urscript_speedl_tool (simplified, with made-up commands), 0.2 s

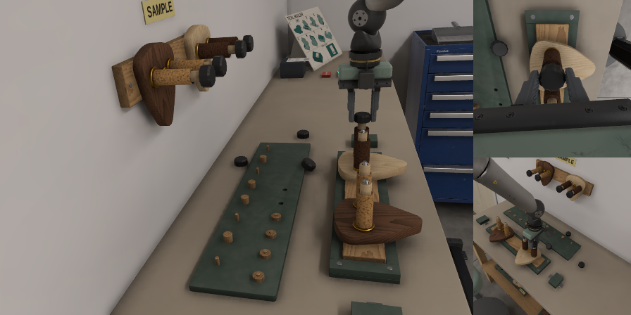R 265 331 883, 0 100 -1, 99 0 -17, 38. Base. Camera 482, -4 42 91, 100 9 0

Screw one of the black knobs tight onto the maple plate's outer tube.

speedl(in_tool([-0.002, -0.001, 0.000, 0.00, 0.01, 2.18]), a=5)
rq_move(192)
set_base([0.000, 0.000, 0.00])
